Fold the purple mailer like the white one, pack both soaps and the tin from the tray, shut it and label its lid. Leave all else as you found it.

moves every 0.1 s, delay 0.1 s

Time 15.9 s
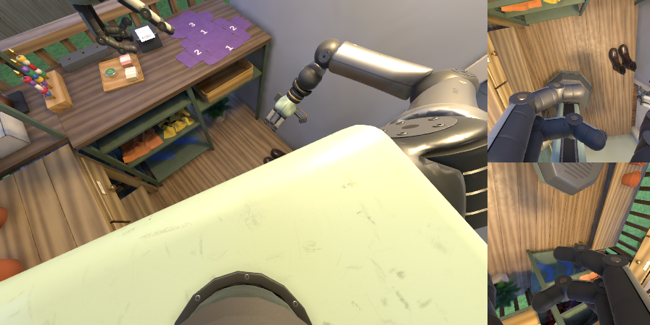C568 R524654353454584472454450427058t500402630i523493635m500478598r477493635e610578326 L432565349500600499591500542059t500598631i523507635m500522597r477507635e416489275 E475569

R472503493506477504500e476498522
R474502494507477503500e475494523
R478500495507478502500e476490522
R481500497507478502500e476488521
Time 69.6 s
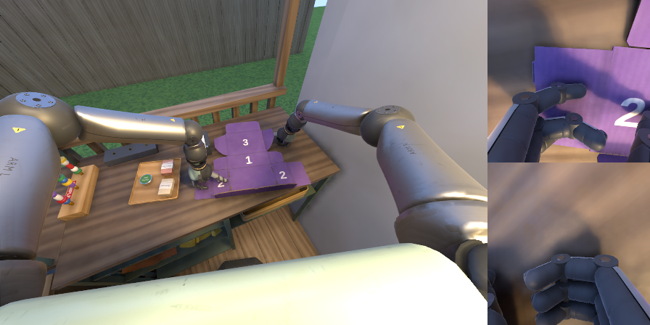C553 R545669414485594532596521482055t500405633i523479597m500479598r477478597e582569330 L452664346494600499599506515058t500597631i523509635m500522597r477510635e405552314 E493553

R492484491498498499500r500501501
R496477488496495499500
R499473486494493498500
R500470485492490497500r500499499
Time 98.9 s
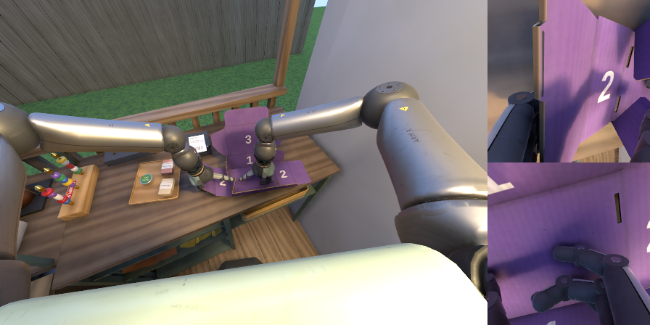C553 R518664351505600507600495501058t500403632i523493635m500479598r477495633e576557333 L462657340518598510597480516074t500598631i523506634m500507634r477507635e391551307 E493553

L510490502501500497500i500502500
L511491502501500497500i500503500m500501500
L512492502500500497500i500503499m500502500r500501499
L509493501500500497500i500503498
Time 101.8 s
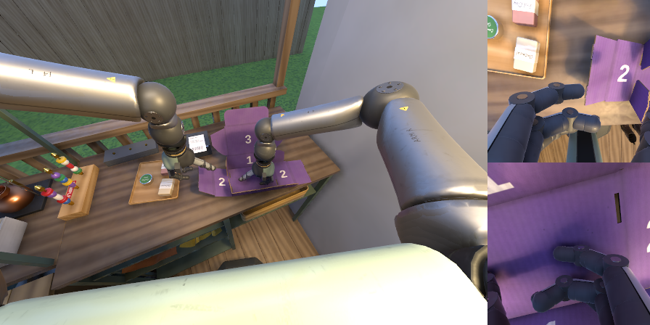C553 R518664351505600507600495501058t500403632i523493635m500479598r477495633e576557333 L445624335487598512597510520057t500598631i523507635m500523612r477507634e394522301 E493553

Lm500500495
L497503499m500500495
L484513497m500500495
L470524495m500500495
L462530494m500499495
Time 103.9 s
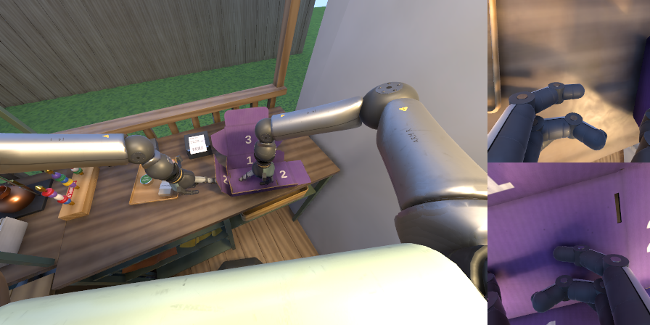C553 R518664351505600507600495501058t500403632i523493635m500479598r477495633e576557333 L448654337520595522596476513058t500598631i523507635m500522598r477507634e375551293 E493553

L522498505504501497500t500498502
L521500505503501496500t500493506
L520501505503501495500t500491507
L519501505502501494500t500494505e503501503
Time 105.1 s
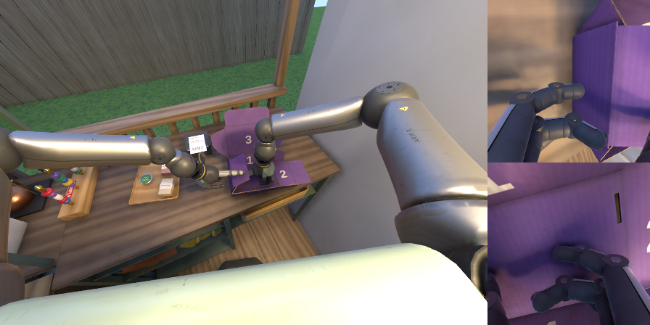C553 R518664351505600507600495501058t500403632i523493635m500479598r477495633e576557333 L474653342539588526590458508068t500607622i523507635m500522598r477507634e383557301 E493553

Lt500486513
Lt500484514
Lt500481515
Lt500480514
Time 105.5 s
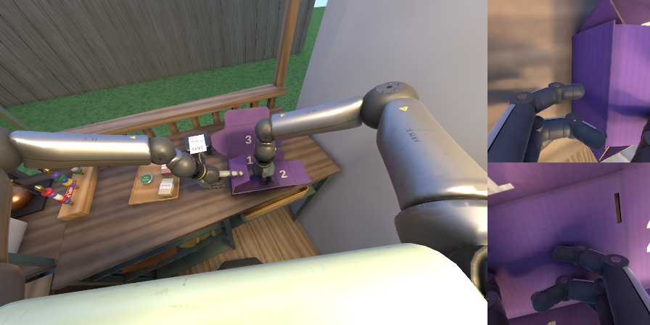C553 R518664351505600507600495501058t500403632i523493635m500479598r477495633e576557333 L474653342539588527590458508061t500600629i523507635m500522598r477507634e383557301 E493553

L499504501499500502500t500486510
Lt500493505
Lt500503498
Lt500510491
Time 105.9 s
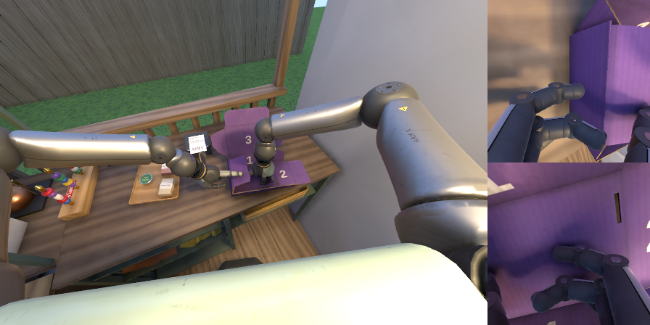C553 R518664351505600507600495501058t500403632i523493635m500479598r477495633e576557333 L475652343540588526590457507054t500593635i523507635m500522598r477507634e383556301 E493553

L497503500t500513488
L487491496497499507500t500511489
L475477492494498512500
L467473490492497514500
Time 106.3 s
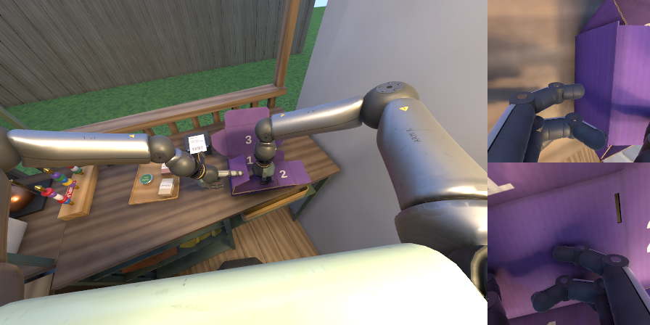C553 R518664351505600506600495501058t500403632i523493635m500479598r477495633e576557333 L472651342536590525592461509065t500605625i523507635m500522598r477507634e383554301 E493553

L462478490493497514500t500496505e499463495
L458483490493498514500t500487513
L458487490493498514500t500483515
R502508499 L466482492494498512500t500480516
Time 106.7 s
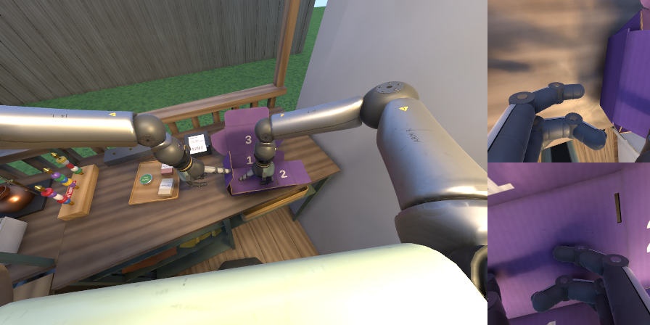C553 R518664351505600507600495501058t500403632i523493635m500479598r477495633e576557333 L455641338517597517597481515065t500604626i523507635m500522598r477507634e382541299 E493553

R501504498 L479472494496498511500t500494505
R504497499 L499468499497498509500t500503498
R510490500502500496500t500495496r500495499 L518470503497498507500
R525486502505499497500t500490492r500489495 L535479507497496506500t500506495e544476523
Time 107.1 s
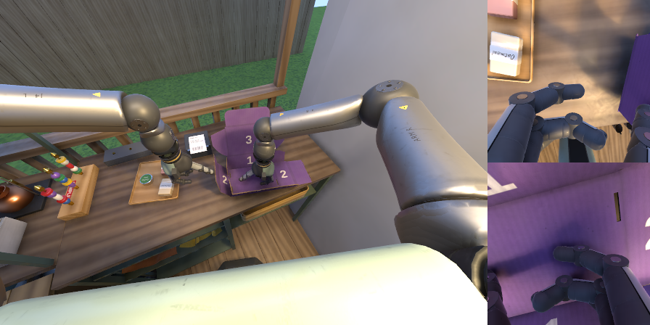C553 R519663350507600506600493501055t500405634i523493635m500479598r477499638e576556332 L446630335501599511598497518052t500591637i523507635m500522598r477507634e385531298 E493553

R540485504508498499500t500491493r500492496 L548490509498495505500e558475526
R549489506507498500500t500499499 L553495510498495504500t500502498e562480524
R552494507505499500500r500501500 L554496511498495504500t500502498e562490521
R551497508 L552498511498495503500t500502498e561492515
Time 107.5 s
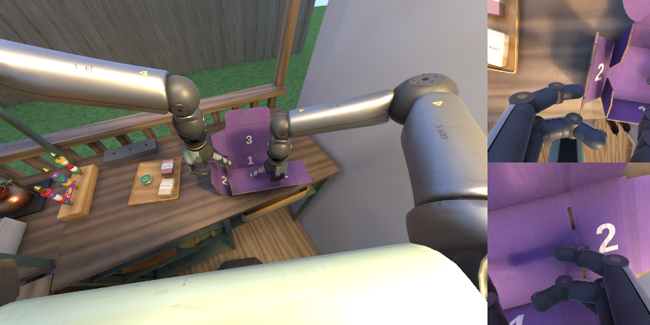C553 R533657352508598515600491502061t500400629i523493635m500479598r477491634e589550327 L463624339493600507597505525057t500596632i523507635m500522598r477507634e407523308 E493553

R549500508r500501500 L550500510498495502500e561491509
R549500511498499499500 L548504510499496501500e557496506
R548501514496498498500 L546512509500498501500e551508506
R546501519494497497500 L537523506
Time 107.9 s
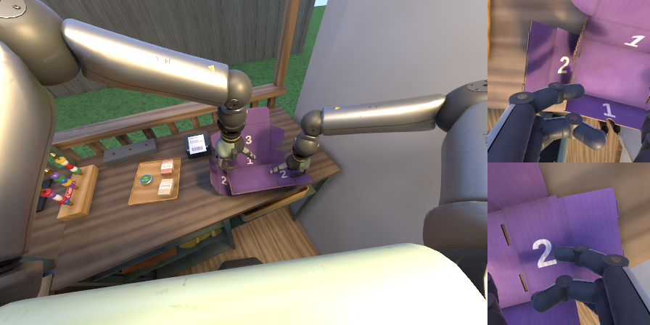C553 R555656357508598516600491503059t500402631i523493635m500479598r477492634e606549317 L486624344488599503594510532059t500598630i523507635m500522598r477507634e433521313 E493553

R544501522491497496500 L527533504
R537501526491497496500 L512543503
R529501531493497497500 L503550501e508534508
R514502538496498498500 L499552499
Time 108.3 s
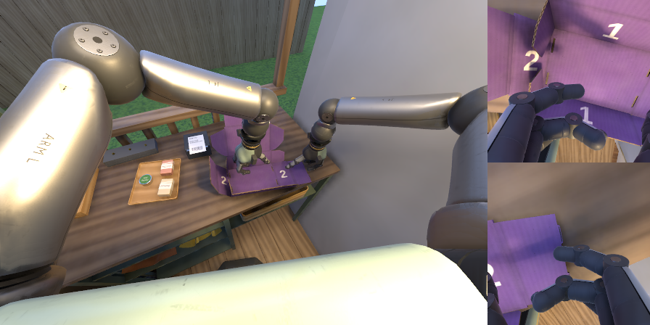C553 R574656367512599505599488509059t500402631i523493635m500479598r477493634e607548316 L498637346487599503594511532059t500598630i523507635m500522598r477507634e447532316 E493553

R500503544 L498552498
R490505541 L498544499
R485507533 L498534499
R477509517 L497523498
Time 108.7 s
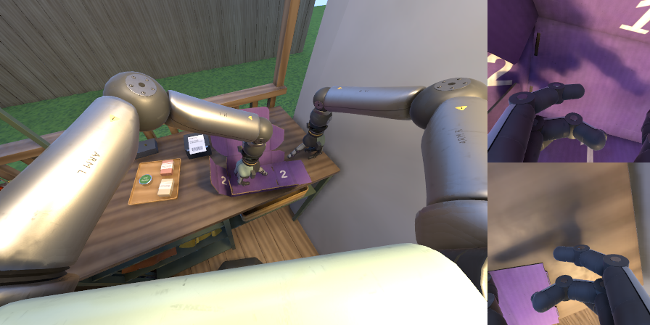C553 R577658384513599501599487511059t500402631i523493635m500479598r477493634e594551324 L498658346488599503594511532059t500598630i523507635m500522598r477507634e450547318 E493553

R472510502 L497515498
R480507496 L496512498t500496504
L497514498t500489509
R499502500 Lt500486512r500497505e505508500
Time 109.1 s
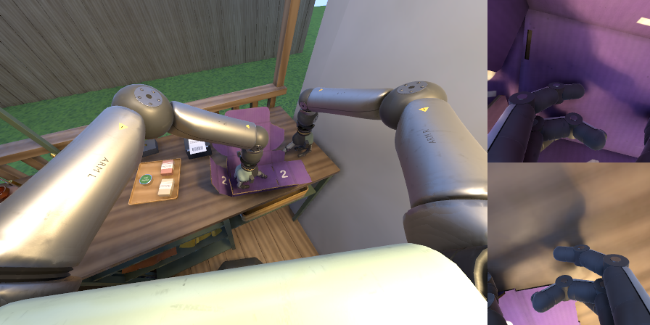C553 R567661389514599501598486511059t500402631i523493635m500479598r477493634e585555329 L498665346490599504594508532063t500602627i523507635m500522598r477509632e450551319 E493553

L499511498t500483514i500499501r500497505
Lt500481515
Li500498502
L496512497t500485511
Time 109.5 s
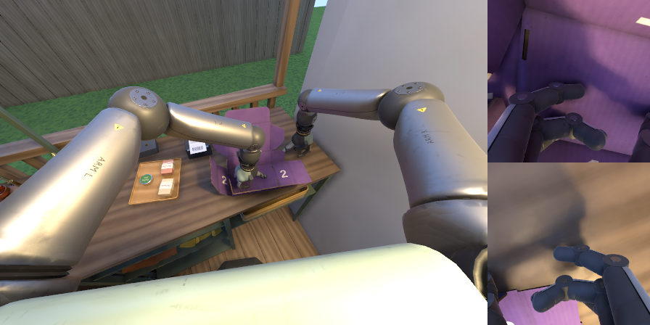C553 R567662389513599502598486511059t500402631i523493635m500479598r477493634e585555330 L498665347493600505595505532060t500599630i523507634m500522598r477508632e447552320 E493553

hold
R500499494 Lt500503497i500500499r500498503
R502496482e515485493 Lt500508493i500501499r500497505
R502493472e525484489 Lt500510490
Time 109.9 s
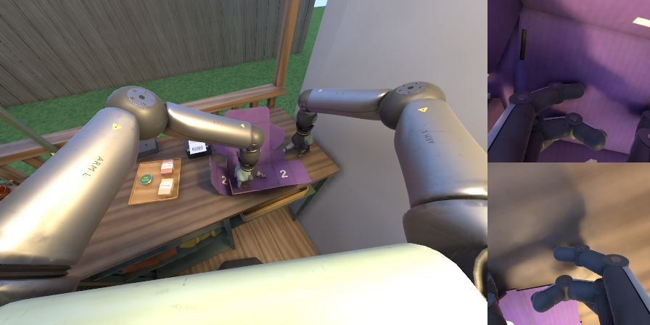C553 R567661388513599502598486511059t500402631i523493635m500479598r477493634e586555329 L498665347494600505595504532059t500598631i523507634m500522598r477509631e447552320 E493553

R501493469500501501500e524489488 Lt500506494i500498503r500494507
R498495469499503501500 Lt500499500i500494505r500490508
R494496469499507500500t500501501 Lt500493507i500491507r500487509
R490498470500511500500
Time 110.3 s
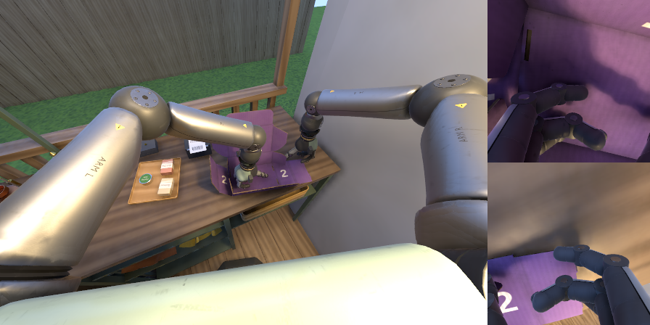C553 R568657376513599501599487509059t500402631i523493635m500479598r477493634e596549324 L497665347491599504594508532068t500607623i523510632m500522598r477512629e448552320 E493553

R487498472500514500500t500501501 Lt500490509i500498503r500495506
R485499474499516500500 Lt500483514i500497504r500495506
R483500478499517500500t500499499 Lt500481515
R481501481499517500500t500496497 Lt500482514r500494506
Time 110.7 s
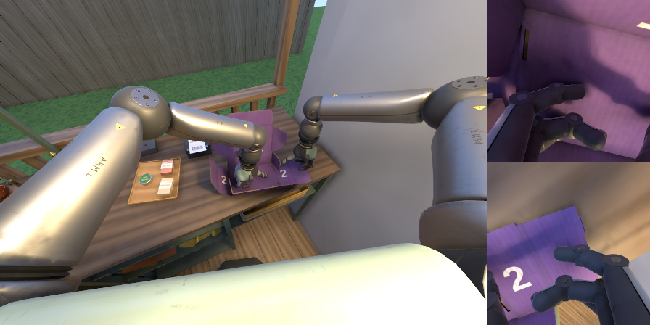C553 R563656363513599499598487488057t500404632i523493635m500479598r477493634e600549322 L498664347491599504594507532065t500604626i523508633m500522598r477510630e448552320 E493553

R479502483500517500500t500494495 Lt500482514i500498504r500494506
R478502487500517501500t500493493 Lt500481514i500499504
R478503490500516501500t500493494e488497506
R477505496500512500500e481491510
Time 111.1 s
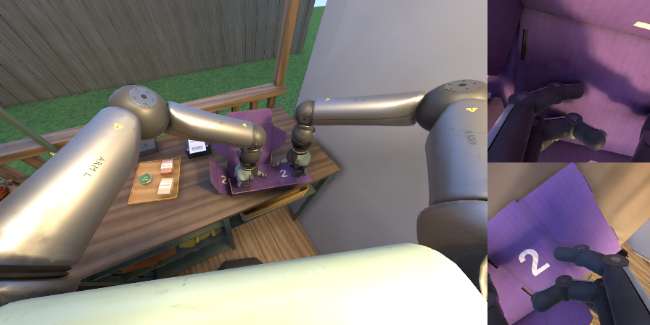C553 R554656356512599495592487463060t500400630i523493635m500479598r477493634e598551323 L498664347492600505595506532061t500600629i523506634m500522598r477508631e447552320 E493553

R475506506500507500500t500498499e475495512
R479506510499503500500t500504503e480499510
R489504506t500507507
R497501502500500500500t500508508
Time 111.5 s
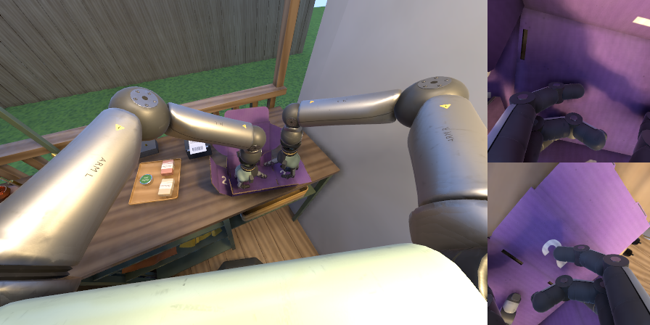C553 R545659357512599493586487451063t500397627i523493635m500479598r477493634e590552328 L498665347493600505595505532060t500599630i523507635m500522598r477508632e448553320 E493553

Rt500508507
R508500500500497500500
R524496499500489500500t500495496
R538495500500484500500t500488489
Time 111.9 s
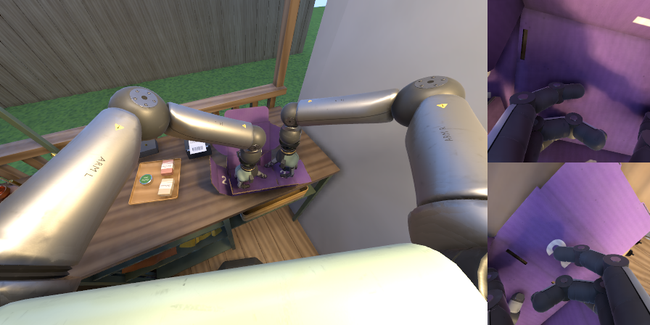C553 R546659357511599493587487453053t500408636i523493635m500479598r477493634e590552328 L498665347493600505595505532060t500599630i523507635m500522598r477508632e448552320 E493553

R543498502500482499500t500487488
R543500503500482499500t500496496
R543501502500481499500t500501501
R540502498500481499500t500504504
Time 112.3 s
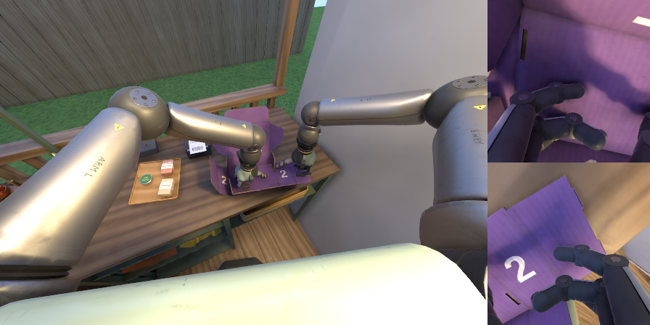C553 R563657358513599497596487477064t500397626i523493635m500479598r477493634e602549321 L498665347493600505595505532060t500599630i523507635m500522598r477508632e447552320 E493553

R537502489500482499500
R530501480500484499500t500502502
R524502471500487500500t500502502e530502471
R514503466500492500500e526505473
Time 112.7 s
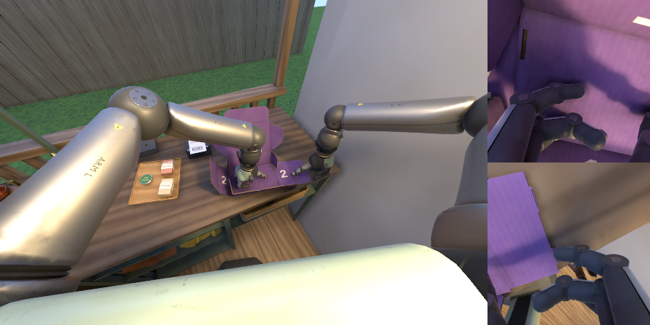C553 R580658353514599500599486504060t500401630i523493635m500479598r477493634e614548311 L498665347493600505595505532060t500599630i523507635m500522598r477508632e447552320 E493553

R501505466
R489506474
R479506489
R477503506
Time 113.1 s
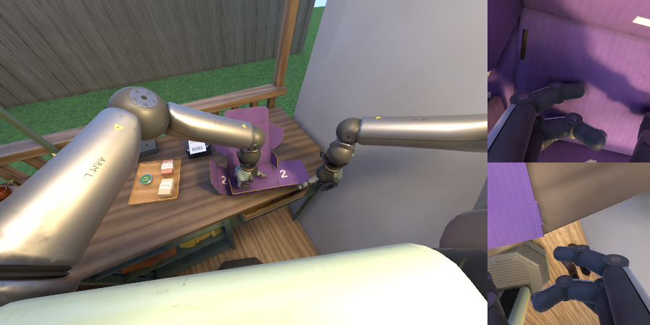C553 R581659340514599502598486511059t500402631i523493635m500479598r477493634e621550304 L498665348493600505595505532060t500599630i523507635m500522598r477508632e447553321 E493553

R482500521
R486497528500500501500
R484497528t500498499
R478498524501500501500t500497497
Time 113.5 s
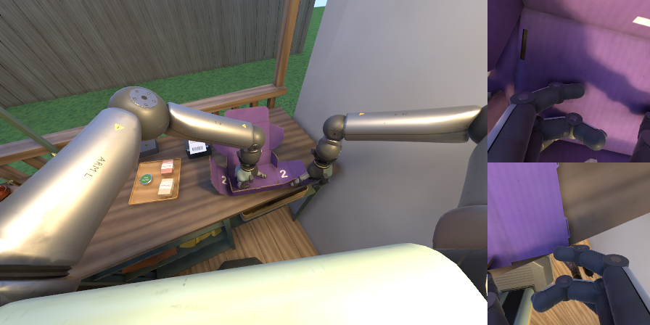C553 R574659347514599502598486511058t500402631i523493635m500479598r477493634e615550311 L498665347493600505595505532060t500599630i523507635m500522598r477508632e447552320 E493553

R472499517503500501500t500495496
R469499507504500501500t500494494
R469501495504500501500t500494494e486495510
R472504485503500500500t500496496
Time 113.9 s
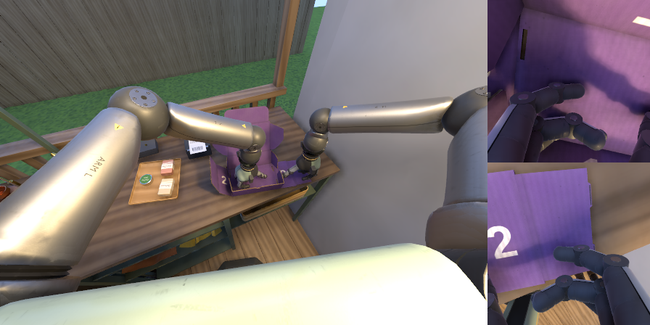C553 R563658354512599505599487511061t500400629i523493635m500479598r477493634e607550318 L498665347493600505595505532060t500599630i523507635m500522598r477508632e447552320 E493553

R476505478502500500500t500499499
R482505480t500505505
R492504489t500511510
Rt500516513
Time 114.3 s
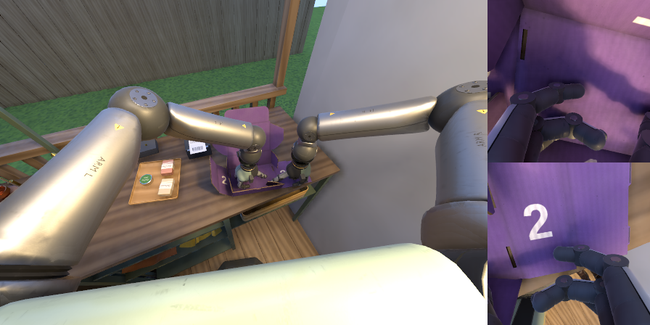C553 R553659346512599508599487510063t500398627i523493635m500479598r477493634e602551321 L498665347493600505595505532060t500599630i523507635m500522598r477508632e447552320 E493553

Rt500518513
R500501500500500500500t500513509
Rt500503502
Rt500488491
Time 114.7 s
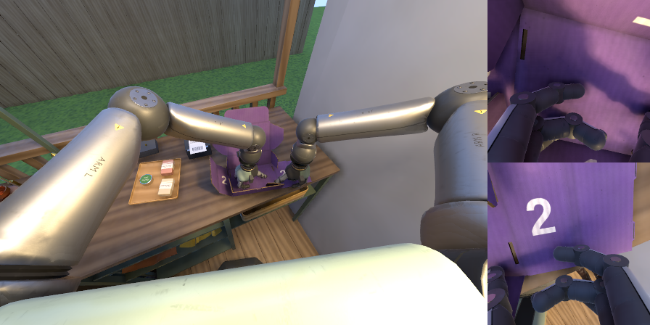C553 R552660346512599508599487510046t500414640i523493635m500479598r477493634e602551321 L498665347493600505595505532060t500599630i523507635m500522598r477508632e447552320 E493553

Rt500485489
Rt500485488
Rt500485487
R505500506t500488488
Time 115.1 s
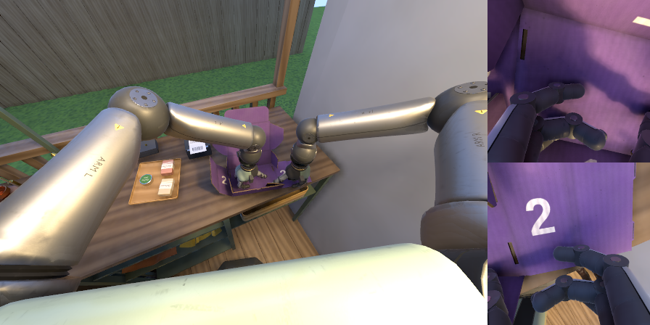C553 R552660346512599508599487510057t500404633i523493635m500479598r477493634e602551321 L498665347493600505595505532060t500599630i523507635m500522598r477508632e447552320 E493553

R515498517499500500500t500491491
R524496523497500499500
R528497523497500499500t500499500
R530498521497500499500t500506506
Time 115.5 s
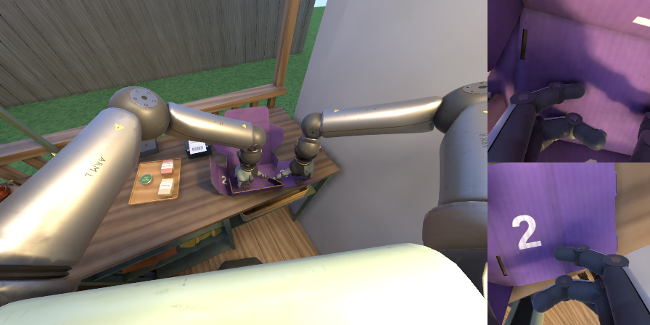C553 R558658352512599506599487510068t500393622i523493635m500479598r477493634e605550319 L498665347493600505595505532060t500599630i523507635m500522598r477508632e447552320 E493553

R532499519497500499500t500509509
R525500514498500499500t500509508
R511501506499500499500t500506505
hold
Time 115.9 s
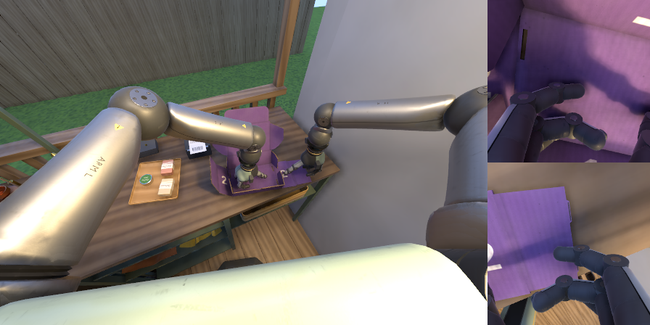C553 R571658359513599502599487511061t500399629i523493635m500479598r477493634e608549317 L498665347493600505595505532060t500599630i523507635m500522598r477508632e447552320 E493553

Rt500500501
R499501500
hold
R496496494500509500500
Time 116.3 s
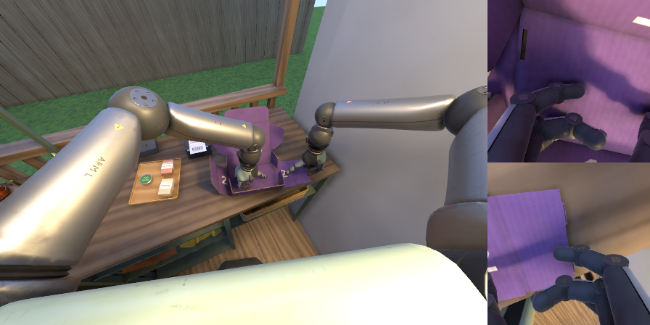C553 R572658360514599502598486511059t500402631i523493635m500479598r477493634e608549317 L498665347493600505595505532060t500599630i523507635m500522598r477508632e447552320 E493553

R491488486499521501500
R488487488496526504500e500493499
R488493495492525508500
R487497502488522512500
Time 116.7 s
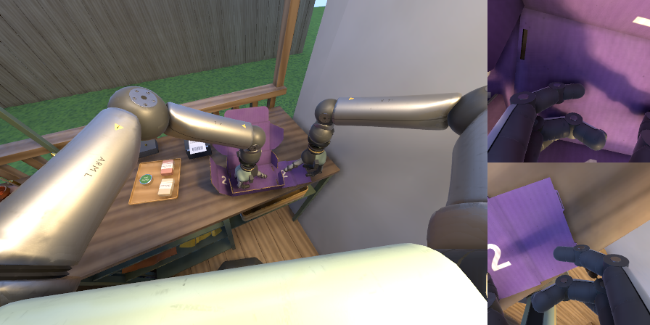C553 R569653356511599496598489486059t500401631i523493635m500479598r477493634e609548316 L498665347493600505595505532060t500599630i523507635m500522598r477508632e447552320 E493553

R487500505486521515500
R487501507486520516500
R488502507485520516500
R488502507485520516500
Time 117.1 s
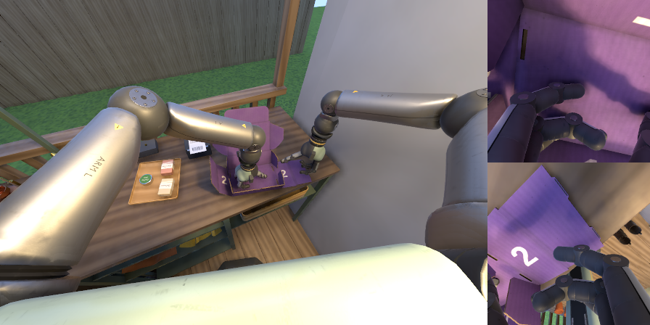C553 R563652357486596477590502456059t500402631i523493635m500479598r477493634e608552317 L498665347493600505595505532060t500599630i523507635m500522598r477508632e447552320 E493553

R487502507486521516500
R487502507486521516500
R487502506486520516500
R487502506486520516500
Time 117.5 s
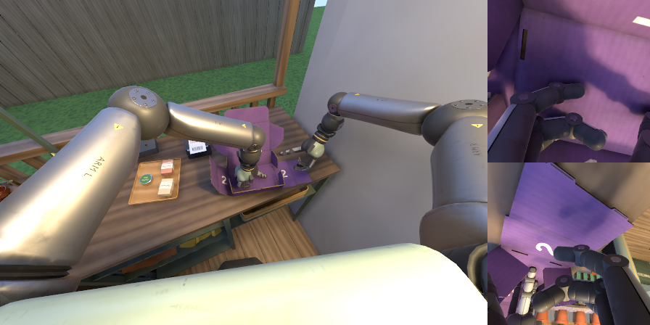C553 R557652360455583466570508429059t500402631i523493635m500479598r477493634e605560319 L498665347493600505595505532060t500599630i523507635m500522598r477508632e447552320 E493553

R487503505486521516500
R487503505486521517500
R487503505486520516500
R491502503490514511500
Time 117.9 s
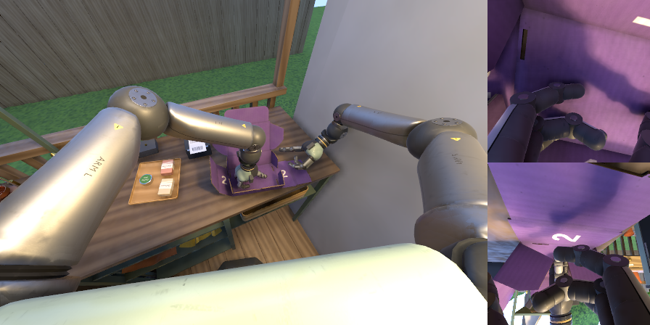C553 R550652362427561469542505410059t500402631i523493635m500479598r477493634e605570317 L498665347493600505595505532060t500599630i523507635m500522598r477508632e447552320 E493553

R496502501496506505500
hold
hold
R499501500i500501501m500500502r500502501
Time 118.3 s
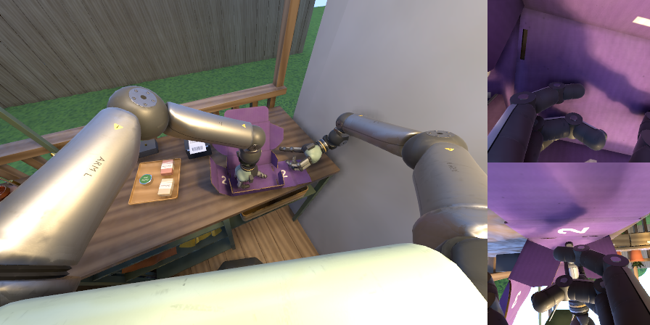C553 R548652363417550474530500405059t500402631i523493635m500479598r477493634e606575315 L498665347493600505595505532060t500599630i523507635m500522598r477508632e447552320 E493553

Rt500498498i500519511m500510523r500520511
Rt500498497i500555516m500553549r500556516
Rt500496495i500589503m500603538r500589503
Rt500497495i500588485m500610510r500588485
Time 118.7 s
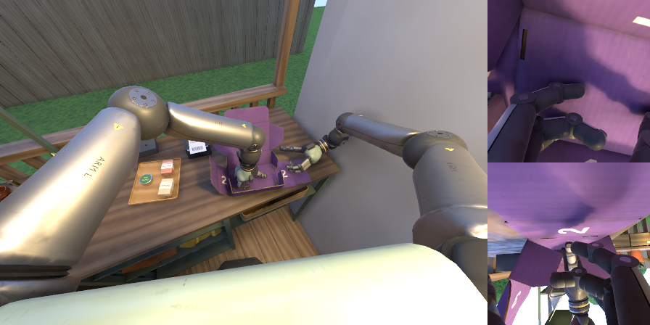C553 R548652363417550474530500405083t500401629i523525650m500502635r477525650e606575315 L498665347493600505595505532060t500599630i523507635m500522598r477508632e447552320 E493553

Rt500497496i500560478m500579485r500560478
Rt500498497i500529483r500530482
Ri500512491m500514489
Rt500497497
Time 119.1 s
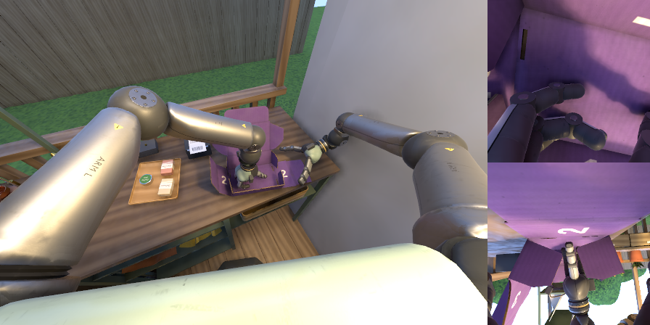C553 R548652363418550473530500405126t500403630i523599631m500597632r477600631e606575315 L498665347493600505595505532060t500599630i523507635m500522598r477508632e447552320 E493553

Rt500495495
Rt500496496
R495503501500499500500t500501501i500498502m500497502r500497502
R483511505500496500500t500504504i500494504m500494504r500494504
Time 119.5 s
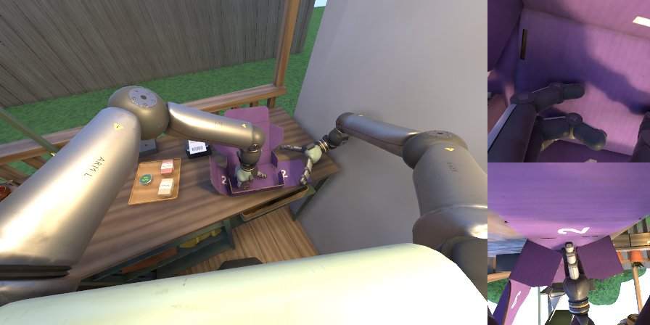C553 R548652363418550473531500405126t500399626i523602629m500599631r477602629e606575315 L498665347493600505595505532059t500599630i523507635m500522598r477508632e447552320 E493553

R473516507500493500500m500494503
R471512504501492500500t500504504i500496502m500495503r500494503
R477505497501494499500t500505505i500496502m500497502r500495503
R487503490500497500500i500496502r500496502
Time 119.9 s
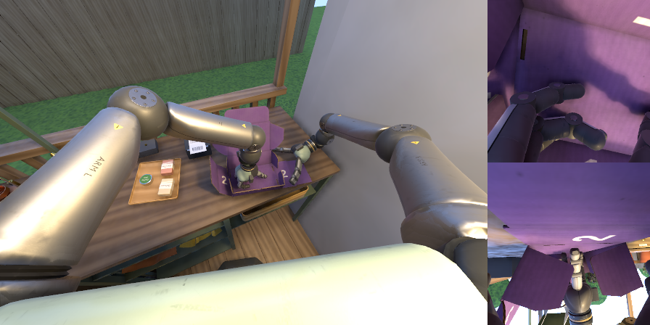C553 R538657365420550466540500408126t500403630i523596633m500593634r477595633e594577322 L499665347493600505595505532060t500599630i523507635m500522598r477508632e447552320 E493553

R494502486t500503502i500500499r500499501
R499502485500501500500t500502501i500498501r500499501
R499502484500503500500i500498501
R497502485500506500500
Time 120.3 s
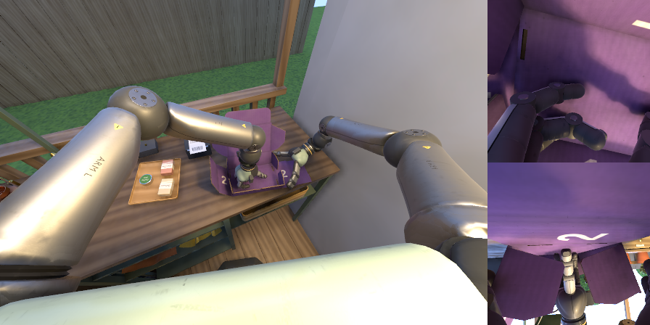C553 R535657359421550465540500408126t500406632i523593634m500592635r477592635e598578319 L498665347493600505595505532059t500599630i523507635m500522598r477508632e447552320 E493553

R494501488500509500500t500502501r500499500
R492499493500511500500
R490497498499511500500t500502502
R490495503500508500500t500503502
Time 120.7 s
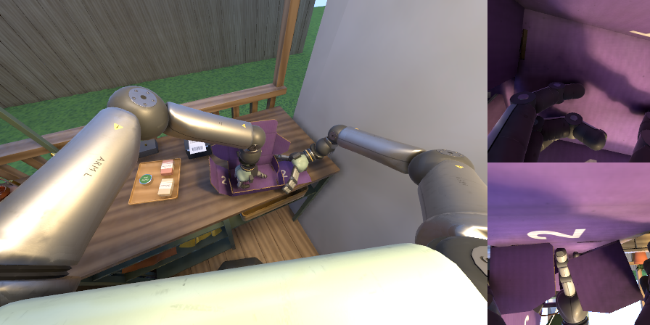C553 R533657355417550477527500404126t500406632i523592635m500592635r477591635e611583308 L498665347493600505595505532059t500599630i523507635m500522598r477508632e447552320 E493553

R491495505500504500500
R491497504500502500500
R492499502t500501501r500499501
hold
